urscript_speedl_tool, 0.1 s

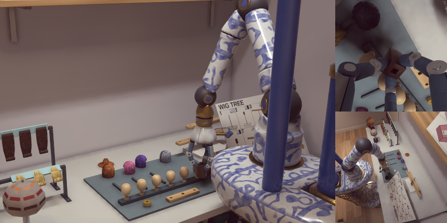R 132 651 1433, -1 100 0, -47 0 -88, 21, tips 0 -14 145, 20 10 146, -17 9 146. Base. Camera 747, 0 30 95, 100 -1 0

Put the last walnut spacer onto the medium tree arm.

speedl(in_tool([0.000, 0.001, -0.004, 0.00, 0.00, 0.00]), a=5)
rq_move(243)
set_thumb([0.000, 0.000, 0.000])
set_index([0.000, 0.000, 0.000])
set_middle([0.000, 0.000, 0.000])
set_base([0.000, 0.000, 0.00])
